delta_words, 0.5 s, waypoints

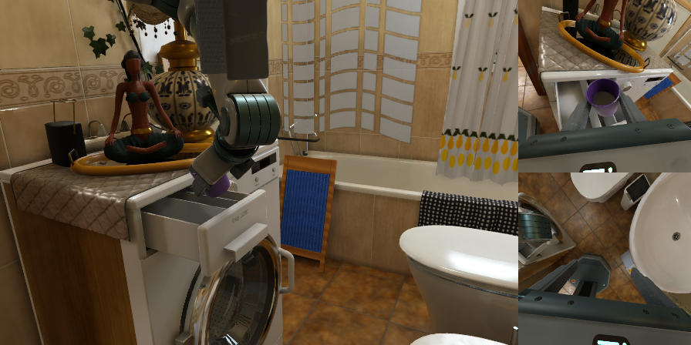R -25 0 298, 0 100 0, 26 0 -97, 128. L -107 225 708, -36 56 75, 66 -42 62, 60. Camera 1100, -1 29 96, 100 4 0

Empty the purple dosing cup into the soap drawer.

R right 0 tipaway 0 L left 4 up 1 away 6 tipaway 11 ccw 15 tipright 17 close 17
